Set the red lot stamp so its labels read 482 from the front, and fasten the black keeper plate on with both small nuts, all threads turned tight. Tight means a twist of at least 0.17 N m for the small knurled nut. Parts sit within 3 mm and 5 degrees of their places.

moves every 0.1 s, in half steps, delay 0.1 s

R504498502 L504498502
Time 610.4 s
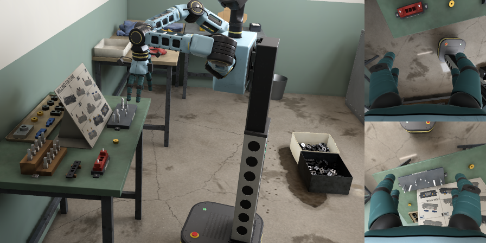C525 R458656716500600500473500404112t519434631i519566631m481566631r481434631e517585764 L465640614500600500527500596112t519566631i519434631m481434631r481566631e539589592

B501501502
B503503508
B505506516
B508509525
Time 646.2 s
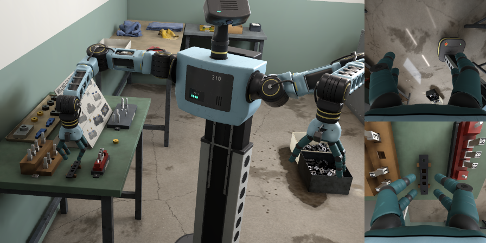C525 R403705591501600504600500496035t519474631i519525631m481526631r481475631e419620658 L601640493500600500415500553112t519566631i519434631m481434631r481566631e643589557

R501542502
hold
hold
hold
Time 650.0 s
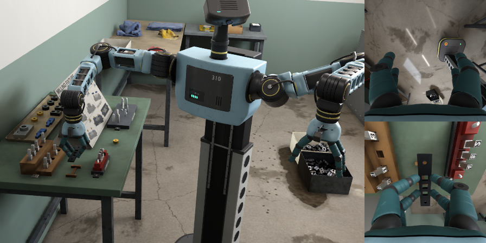C525 R408695594500600499600500496018t519483629i519517630m481517630r481483630e422621669 L601640493500600500415500553112t519566631i519434631m481434631r481566631e643589557

R604500561
R595510556
R566520540
R538526524
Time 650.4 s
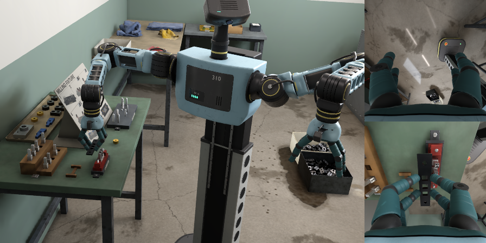C525 R424694603499600499600501496018t519483629i519517630m481517630r481483630e427623679 L601640494500600500415500553112t519566631i519434631m481434631r481566631e643589557

R516522511
hold
hold
hold
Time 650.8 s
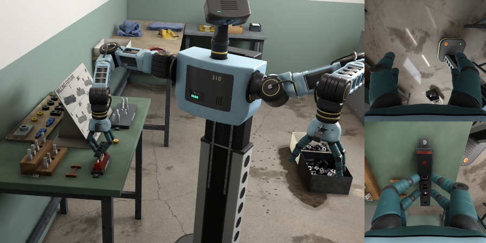C525 R427698605500600500600500496018t519483629i519517630m481517630r481483630e428623679 L601640493500600500415500553112t519566631i519434631m481434631r481566631e643589557

R501498502
hold
R500500500
R500502503497500500500
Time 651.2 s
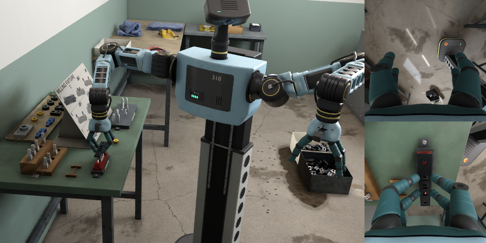C525 R427698605500600499600500496018t519483629i519517630m481517630r481483630e428623679 L601640493500600500415500553112t519566631i519434631m481434631r481566631e643589557

R500504503
R501504504
R501506502t500515494r500529485
R501508502
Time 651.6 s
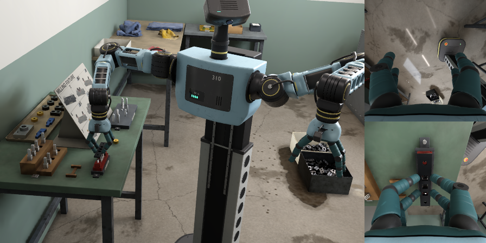C525 R427699605500600498600500496018t519483629i519517630m481517630r481483630e428623680 L601640493500600500415500553112t519566631i519434631m481434631r481566631e643589557

hold
hold
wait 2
R500500503
R501498502
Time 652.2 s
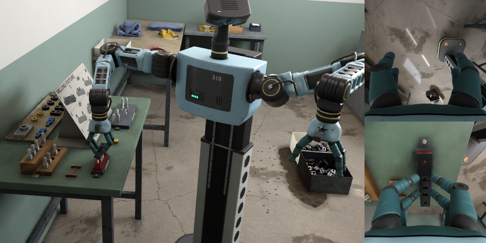C525 R427699605500600498600500496018t519483629i519516630m481517630r481483630e428623680 L601640493500600500415500553112t519566631i519434631m481434631r481566631e643589557

R501494502
R501492502
R501492502
hold
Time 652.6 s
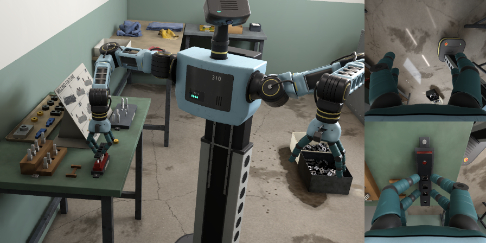C525 R427698605500600498600500496018t519483629i519516630m481517630r481483630e428623680 L601640493500600500415500553112t519566631i519434631m481434631r481566631e643589557

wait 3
R500500503
hold
R500502503
R501506502
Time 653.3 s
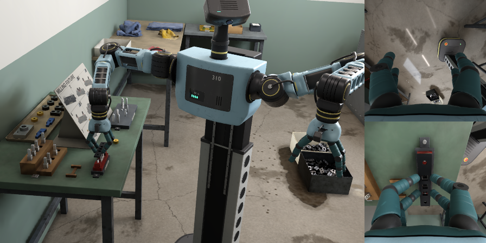C525 R427698605500600498600500496018t519483629i519516630m481517630r481483630e428623680 L601640493500600500415500553112t519566631i519434631m481434631r481566631e643589557

R501508502
R501506502
hold
hold
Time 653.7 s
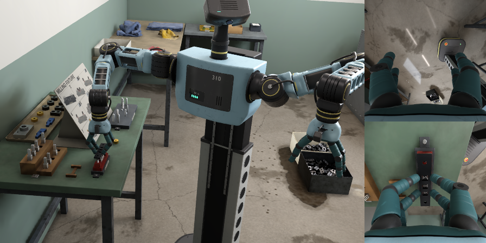C525 R427700605500600498600500496018t519483629i519516630m481517630r481483630e428623680 L601640493500600500415500553112t519566631i519434631m481434631r481566631e643589557

hold
R501506502
R501514502
R501520502
R501522502
R501520502
